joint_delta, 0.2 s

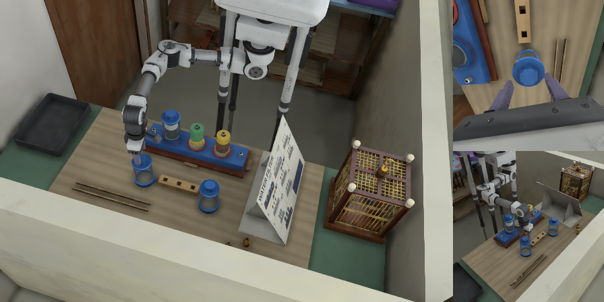R joints 76 96 -88 84 -84 92 -92, 722 -324 189, 1 1 -100, 98 18 1, 64. Torso joints 673. Base. Camera 1520 170 1446, -59 -12 -80, -28 96 7

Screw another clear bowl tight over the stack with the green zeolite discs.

R501488489504489488503500 B500500500
